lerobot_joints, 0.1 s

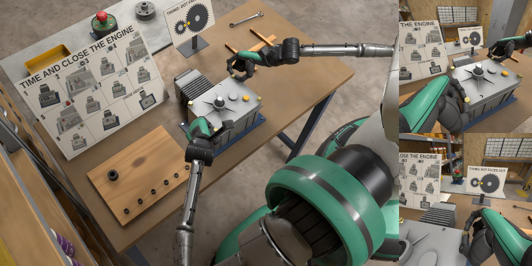R joints 40 49 -62 101 39 -37 75, 516 -96 1003, 6 57 -82, 99 -11 -1, 0, tips 17 37 106, 20 60 107, 6 44 63, -10 42 57, -22 41 51. L joints 12 57 -43 121 43 -37 57, 391 91 999, -7 -57 -82, -99 11 0, 2, tips 18 -35 105, 19 -59 107, 6 -44 71, -10 -41 63, -21 -40 57. Torso joints 436. Base. Camera 5 471 1926, 39 -32 -87, -63 -78 0
{"right_j1.pos": 40.0, "right_j2.pos": 49.0, "right_j3.pos": -62.3, "right_j4.pos": 101.1, "right_j5.pos": 38.7, "right_j6.pos": -37.1, "right_j7.pos": 74.6, "right_grip.pos": 0, "right_thumb_x.pos": 17.4, "right_thumb_y.pos": 36.9, "right_thumb_z.pos": 105.7, "right_index_x.pos": 20.4, "right_index_y.pos": 60.2, "right_index_z.pos": 107.4, "right_middle_x.pos": 6.2, "right_middle_y.pos": 43.9, "right_middle_z.pos": 63.2, "right_ring_x.pos": -10.1, "right_ring_y.pos": 41.6, "right_ring_z.pos": 56.6, "right_little_x.pos": -21.7, "right_little_y.pos": 41.4, "right_little_z.pos": 50.8, "left_j1.pos": 12.4, "left_j2.pos": 56.7, "left_j3.pos": -42.7, "left_j4.pos": 120.7, "left_j5.pos": 42.6, "left_j6.pos": -37.2, "left_j7.pos": 56.9, "left_grip.pos": 2, "left_thumb_x.pos": 17.7, "left_thumb_y.pos": -34.7, "left_thumb_z.pos": 105.1, "left_index_x.pos": 18.9, "left_index_y.pos": -59.4, "left_index_z.pos": 106.6, "left_middle_x.pos": 6.1, "left_middle_y.pos": -43.7, "left_middle_z.pos": 70.9, "left_ring_x.pos": -9.7, "left_ring_y.pos": -41.0, "left_ring_z.pos": 62.9, "left_little_x.pos": -20.9, "left_little_y.pos": -39.5, "left_little_z.pos": 56.7, "t1.pos": 435.6, "forward.pos": 0.0, "left.pos": 0.0, "turn_left.pos": 0.0}

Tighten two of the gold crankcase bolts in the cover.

{"right_j1.pos": 32.2, "right_j2.pos": 43.8, "right_j3.pos": -56.0, "right_j4.pos": 105.9, "right_j5.pos": 16.4, "right_j6.pos": -51.9, "right_j7.pos": 97.2, "right_grip.pos": 0, "right_thumb_x.pos": 21.1, "right_thumb_y.pos": 52.8, "right_thumb_z.pos": 95.7, "right_index_x.pos": 21.2, "right_index_y.pos": 44.5, "right_index_z.pos": 97.7, "right_middle_x.pos": 6.2, "right_middle_y.pos": 44.3, "right_middle_z.pos": 63.0, "right_ring_x.pos": -10.1, "right_ring_y.pos": 42.4, "right_ring_z.pos": 55.9, "right_little_x.pos": -21.2, "right_little_y.pos": 41.3, "right_little_z.pos": 50.7, "left_j1.pos": 25.3, "left_j2.pos": 57.9, "left_j3.pos": -52.0, "left_j4.pos": 112.1, "left_j5.pos": 74.4, "left_j6.pos": -36.2, "left_j7.pos": 23.2, "left_grip.pos": 0, "left_thumb_x.pos": 18.0, "left_thumb_y.pos": -36.8, "left_thumb_z.pos": 104.8, "left_index_x.pos": 19.3, "left_index_y.pos": -55.8, "left_index_z.pos": 106.5, "left_middle_x.pos": 6.1, "left_middle_y.pos": -43.7, "left_middle_z.pos": 71.3, "left_ring_x.pos": -9.8, "left_ring_y.pos": -40.6, "left_ring_z.pos": 63.4, "left_little_x.pos": -21.0, "left_little_y.pos": -39.5, "left_little_z.pos": 56.9, "t1.pos": 435.4, "forward.pos": -0.2, "left.pos": 0.0, "turn_left.pos": 0.0}
